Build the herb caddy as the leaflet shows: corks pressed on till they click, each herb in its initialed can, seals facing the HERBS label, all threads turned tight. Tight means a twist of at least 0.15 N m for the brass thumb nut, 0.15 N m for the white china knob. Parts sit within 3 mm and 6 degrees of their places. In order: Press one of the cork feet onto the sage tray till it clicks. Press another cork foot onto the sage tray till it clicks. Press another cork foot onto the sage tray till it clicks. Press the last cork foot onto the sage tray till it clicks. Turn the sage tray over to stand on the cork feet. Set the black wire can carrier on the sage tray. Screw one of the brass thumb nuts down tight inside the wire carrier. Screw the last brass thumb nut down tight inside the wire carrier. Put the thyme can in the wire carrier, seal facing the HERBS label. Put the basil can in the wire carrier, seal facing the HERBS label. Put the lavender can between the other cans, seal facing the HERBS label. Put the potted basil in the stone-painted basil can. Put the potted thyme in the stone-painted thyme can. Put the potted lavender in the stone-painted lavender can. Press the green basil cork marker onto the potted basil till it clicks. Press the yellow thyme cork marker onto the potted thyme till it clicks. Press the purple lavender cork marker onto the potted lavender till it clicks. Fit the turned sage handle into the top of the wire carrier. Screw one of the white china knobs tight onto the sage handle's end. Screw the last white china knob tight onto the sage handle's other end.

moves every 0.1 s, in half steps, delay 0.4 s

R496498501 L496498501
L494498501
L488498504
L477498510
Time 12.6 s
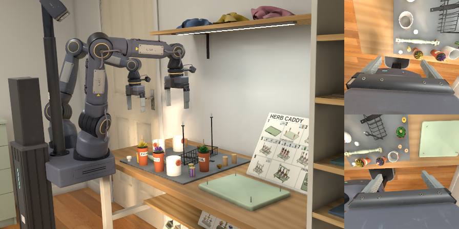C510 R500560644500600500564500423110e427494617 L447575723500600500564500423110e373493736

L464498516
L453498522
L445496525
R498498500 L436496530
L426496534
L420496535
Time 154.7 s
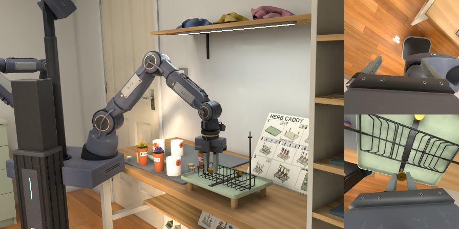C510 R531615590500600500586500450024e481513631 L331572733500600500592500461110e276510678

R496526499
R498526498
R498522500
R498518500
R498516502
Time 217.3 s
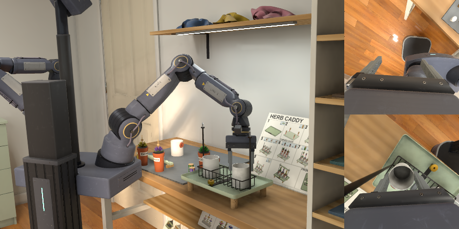C510 R558614585496598479402500520066e509519642 L353572703500600500592500462110e299509648

hold
hold
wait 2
R500484498
R500456498
R498424500
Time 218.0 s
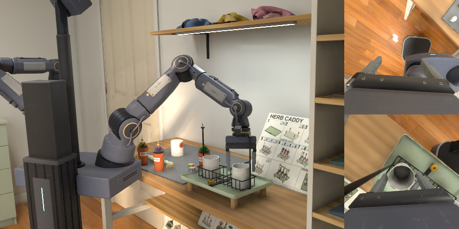C510 R558614585496598479402500520085e509519642 L353572703500600500592500462110e299509648

R498396500
R498378500
R497372505500498502500
R486380529502492502500e445456497
R470404568503486504500
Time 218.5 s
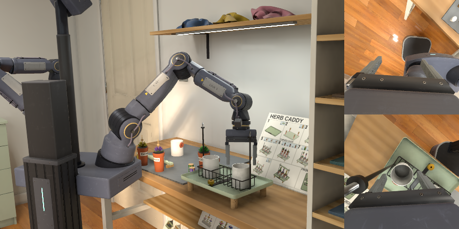C510 R558605585496598479402500520085e505515642 L353572703500600500592500462110e299509648

R459434600503478506500e421460527
R452460617505472505500e419468537
R449478624505468507500
R449488624505464507500
R449496626507462507500
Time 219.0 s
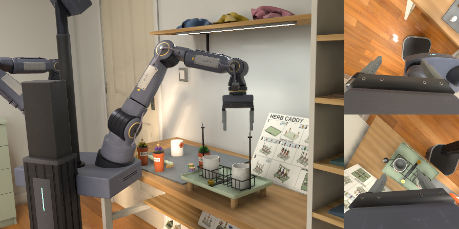C510 R555574592497598480401499514085e490502640 L353572703500600500592500462110e299509648

R448502630507458507500
R447508628507456507500
R447512628507456507500
R449516626507456505500
R451518623507454505500
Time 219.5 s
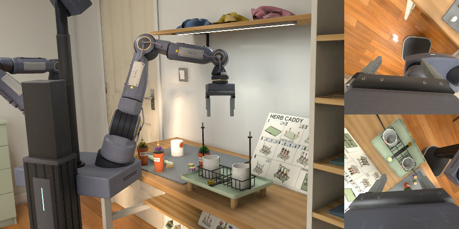C510 R542568625497599484402495483085e469496650 L353572704500600500592500462110e299509648

R452520621507454505500
R451524623509454505500
R452528621509456505500
R450532621509456503500
R452536621508456501500
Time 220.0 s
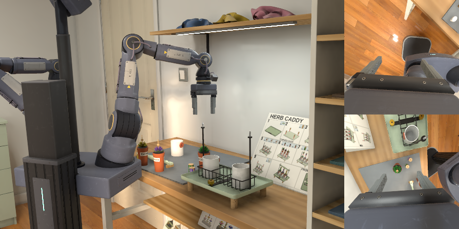C510 R528571659498599488418492444085e454495655 L353572704500600500592500462110e299509648

R452540619506456501500
R454544617506460501500
R457548614506464501500e495536556
R459556610506466501500e495542559
R460566606506468501500e497546559
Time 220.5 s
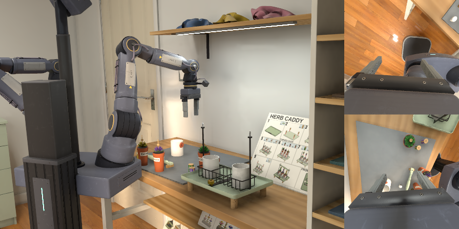C510 R515580693499600494449494414085e450498661 L353572704500600500592500462110e299509648

R462576595506472499500
R470588580506480499500
R480584554504488499500
R492574526502494500500
R499550506
